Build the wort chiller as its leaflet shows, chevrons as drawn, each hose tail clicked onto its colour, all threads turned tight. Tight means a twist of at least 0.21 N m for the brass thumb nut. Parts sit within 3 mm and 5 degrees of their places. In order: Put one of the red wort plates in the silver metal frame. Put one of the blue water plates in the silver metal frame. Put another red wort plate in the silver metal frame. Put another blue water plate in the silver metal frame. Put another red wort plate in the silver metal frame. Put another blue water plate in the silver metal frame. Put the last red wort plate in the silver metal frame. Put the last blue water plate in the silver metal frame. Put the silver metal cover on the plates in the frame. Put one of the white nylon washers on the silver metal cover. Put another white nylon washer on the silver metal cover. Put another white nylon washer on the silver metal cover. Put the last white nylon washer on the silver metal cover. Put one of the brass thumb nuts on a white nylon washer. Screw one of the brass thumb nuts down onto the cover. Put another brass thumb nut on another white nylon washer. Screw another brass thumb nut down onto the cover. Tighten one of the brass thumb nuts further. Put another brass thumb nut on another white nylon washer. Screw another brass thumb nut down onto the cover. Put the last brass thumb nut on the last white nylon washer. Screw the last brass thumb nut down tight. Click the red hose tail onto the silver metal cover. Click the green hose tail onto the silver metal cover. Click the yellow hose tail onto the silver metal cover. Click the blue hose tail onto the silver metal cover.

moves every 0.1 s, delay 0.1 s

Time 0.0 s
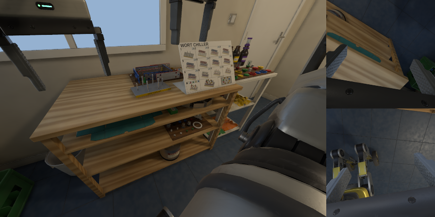C536 R521509337500600500575500566110e578480302 L456524308500600499425500434110e433483241

hold
R503501504501501501500
R507503510502503502500
R514506522504507503500
R522508534506512504500
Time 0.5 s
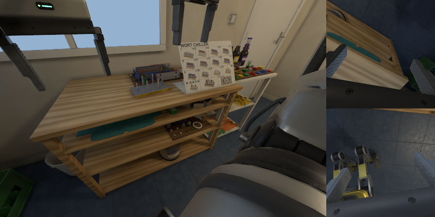C536 R523510340498600502577500564110e579481302 L456524308500600499425500434110e433483241

R528510543508514505500
R532512546509515506500
R532512548510516505500
R532511548510516504500
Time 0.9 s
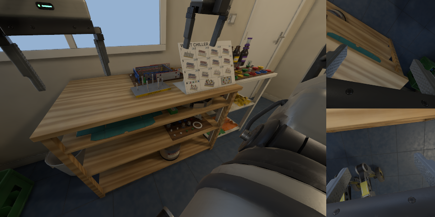C536 R535514358492599515589501546110e586488305 L456524308500600499425500434110e433483241

R533511548510516504500e509513503
R534512549511516503500
R534511549512516502500
R533511548512516502500
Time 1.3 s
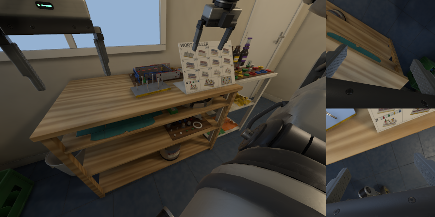C536 R549519379492595531597500524110e590495307 L456524308500600499425500434110e433483241

R534511548511516501500
R535511549511516501500
R533509545511515500500
R529508540510513499500
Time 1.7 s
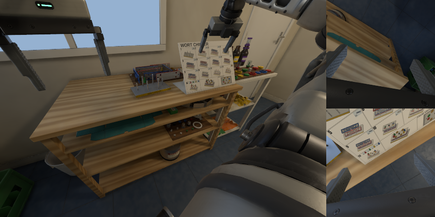C536 R564524399499589546600500501110e591499310 L456524308500600499425500434110e433483241

R522506530508510499500
R514504520506507500500
R507501511
R503500504501501499500
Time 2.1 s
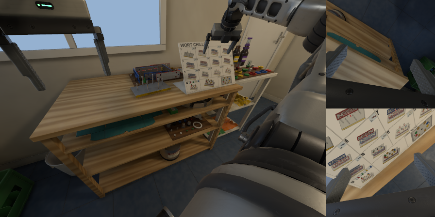C536 R572526410506584554599500488110e588500314 L456524308500600499425500434110e433483241

hold
hold
hold
R499498500 L500499500
R499494500e501495500 L500495500e500494500
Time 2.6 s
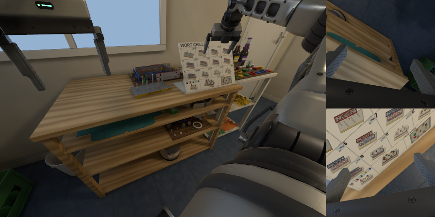C536 R573526411507583555599500487110e588500314 L456524308500600499425500434110e433483241

R500489500e501490500 L500489500e500488500
R500485500e501485500 L500484500e499483500
R500481500e500481500 L500481500e500481500
R500476500e499477500 L500476500e501479500
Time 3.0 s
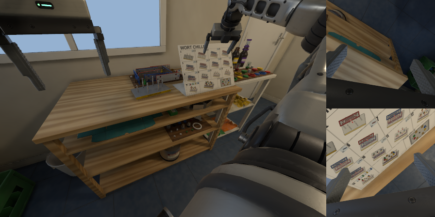C536 R572526411507583555599500487110e588501314 L456524308500600499425500434110e433483241

R500473500e498476500 L500473500e502478500
R500475500e499477500 L500475500e501478500
R500478500e500478500 L500478500e500479500
R500480500e500479499 L500479500e500479500
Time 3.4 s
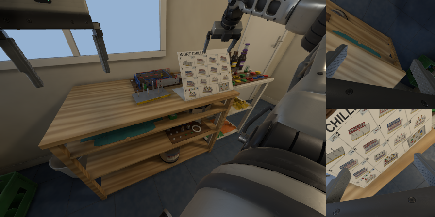C536 R572525411507583555599500487110e587500315 L456522308500600499425500434110e434483241

R500479500e500479500 L500479500e500479500
R500478500e500479500 L500479500e500479500
R501480500e501479500 L500480500e500479500
R500480500e500479500 L500479500e500479500
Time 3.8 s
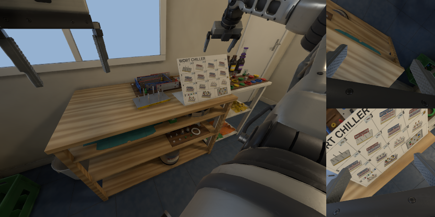C536 R572524411507583555599500487110e587500314 L456522308500600499425500434110e434483241

R500480500e501479500 L500480500e500479500
R500479500e500479500 L500479500e500479500
R500479500e500479500 L500479500e500479500
R500479500e500479500 L500479500e500479500
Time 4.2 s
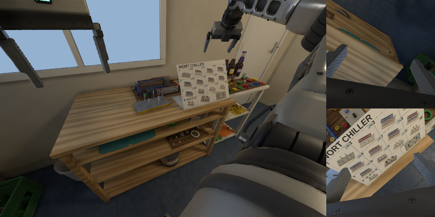C536 R573525411507583555599500487110e587500314 L456523308500600499425500434110e434483241

R500479500e500479500 L500480500e500479500
R500480500e501480500 L500480500e499479500
R500479500e500479500 L500478500e500478500
R500479500e500479500 L500479500e500479500
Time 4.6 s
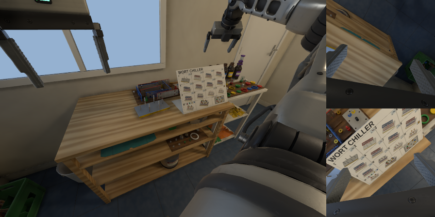C536 R573525411507583555599499487110e587500314 L456523308500600499425500434110e434483241

R500479500e500479500 L500479500e500479500
R500479500e500479500 L500480500e499479500
R500482500e501480500 L500482500e499479500
R500486500e503483499 L500486500e498481499
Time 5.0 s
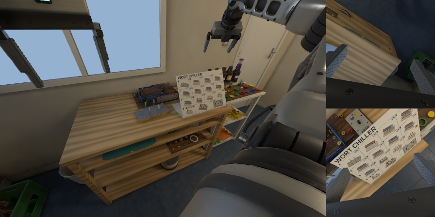C536 R572525411507583555599500487110e587500314 L456523308500600499425500434110e434483241

R500492501e502489500 L499491500e498487500
hold
hold
R500499500
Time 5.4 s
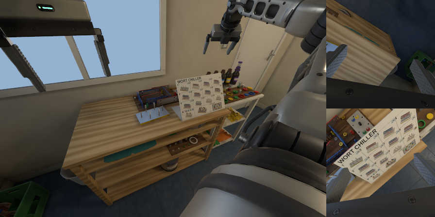C536 R572527411507583555599500487110e588501315 L456525308500600499425500434110e433483241

L501499500
hold
hold
B500500503
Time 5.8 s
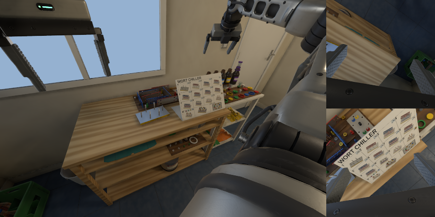C536 R572527411507583555599500487110e588501314 L456525308500600499425500434110e433483241

B500500509
B500500515
B500500520
R499500500 B500500526
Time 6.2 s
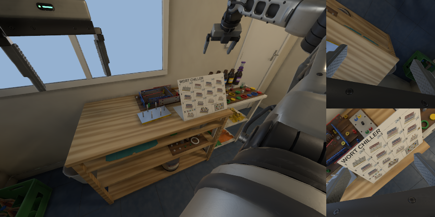C536 R572527411507583555599500487110e588501314 L456524308500600499425500434110e433483241

B500500532
L499500499 B500500537
R499499500 B500500542
B500500547
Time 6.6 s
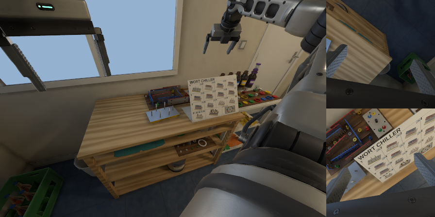C536 R572527411507583555599500487110e588501314 L456525308500600499425500434110e433483241

R499500500 B500500552
B500500557
B500500561
B500500565
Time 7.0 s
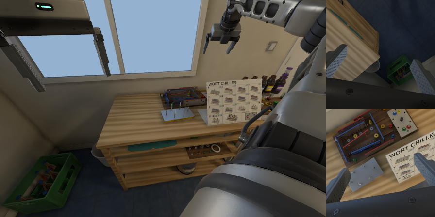C536 R572527411507583555599500487110e588500315 L456524307500600499425500434110e433483241

B500500569
R499499500 L499500500 B500500573
B500500576
B500500578
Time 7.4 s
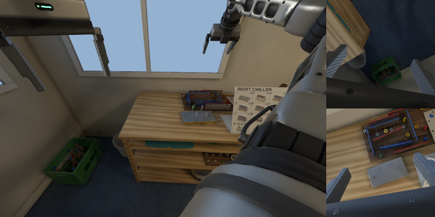C536 R572527411507583555599499487110e588500315 L456524307500600499425500434110e433483241

R500500500 B500500580
B500500582
B500500584
B500500586
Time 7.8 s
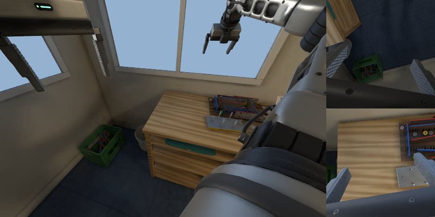C536 R572527411508583555599499487110e587500315 L456525307500600499425500434110e433483241

B500500587
B500500587
B500500587
B500500586
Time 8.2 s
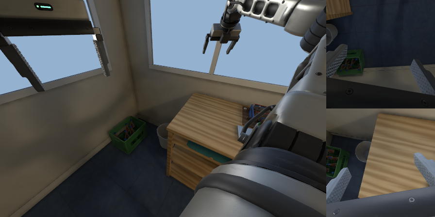C536 R572527411508584554599499487110e588500315 L456525307500600499425500434110e433483241

B500500586
B500500585
B500500583
B500500581
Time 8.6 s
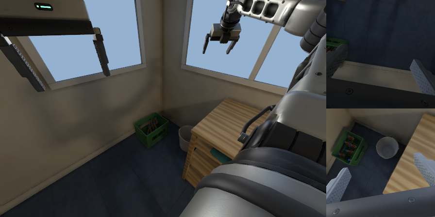C536 R572527411508584554599499487110e587500315 L456525307500600499425500434110e433483241

R500500500 B500500579
B500500576
B500500573
B500500570
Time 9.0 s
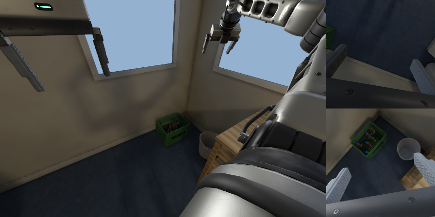C536 R572527411508583555599499487110e588500315 L456525307500600499425500434110e433483241

B500500567
B500500563
R501500500 B500500558
B500500554
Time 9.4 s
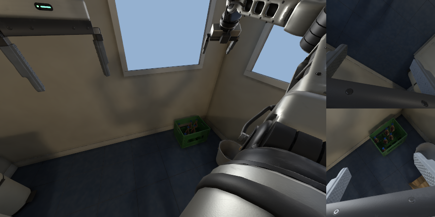C536 R572527411508583555599499487110e588500315 L456525307500600499425500434110e433483241

B500500549
L501500500 B500500544
R501500499 B500500539
B500500533
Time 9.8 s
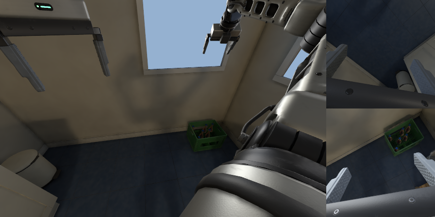C536 R572527411508583555599499487110e588500315 L456525307500600499425500434110e433483241

B500500528
B500500522
B500500517
R502500500 L501500501 B500500511
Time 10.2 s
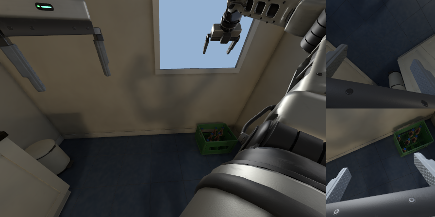C536 R572527411508583555599499487110e588501314 L456525307500600499425500434110e433483241

hold
B495500501
B485500500
B473500500
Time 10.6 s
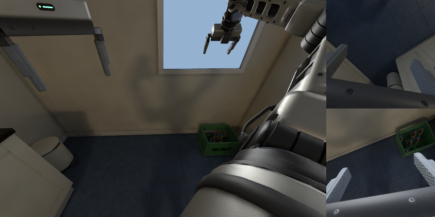C536 R573527411508583555599499487110e588501314 L456525308500600499425500434110e433483241

L502498497 B461500500
B451500500
B443500500
B438500500
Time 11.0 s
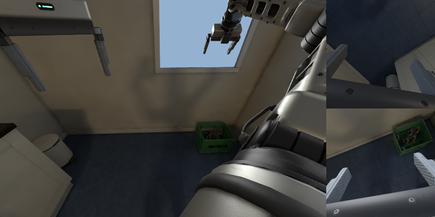C536 R573527411508583555599499487110e588501314 L456524308500600499425500434110e433483241

B435500500
L500500500 B435500500
B437500500
B442500500
